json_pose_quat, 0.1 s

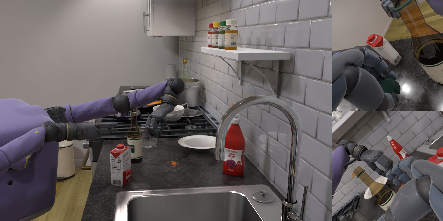R 440 262 169, -23 96 -15, 97 23 -1, 83, tips 17 -12 104, 26 92 107, 7 92 107. L 579 411 134, -2 -4 -100, -7 100 -4, 20, tips 17 -22 105, 26 -57 106, 7 -57 107. Camera 1397 -519 494, -62 75 -22, 77 64 -1
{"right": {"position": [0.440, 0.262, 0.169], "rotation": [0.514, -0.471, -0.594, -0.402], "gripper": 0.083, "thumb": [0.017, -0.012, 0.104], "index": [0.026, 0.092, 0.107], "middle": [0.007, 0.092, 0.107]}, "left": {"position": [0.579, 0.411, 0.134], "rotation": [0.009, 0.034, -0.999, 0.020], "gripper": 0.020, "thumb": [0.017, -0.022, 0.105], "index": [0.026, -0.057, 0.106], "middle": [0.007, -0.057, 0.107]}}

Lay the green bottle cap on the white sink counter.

{"right": {"position": [0.440, 0.262, 0.168], "index": [0.026, 0.092, 0.106]}, "left": {"position": [0.579, 0.411, 0.101], "rotation": [0.008, -0.042, -0.999, 0.023], "gripper": 0.005, "thumb": [0.018, -0.053, 0.092], "index": [0.026, -0.034, 0.095], "middle": [0.007, -0.045, 0.102]}}
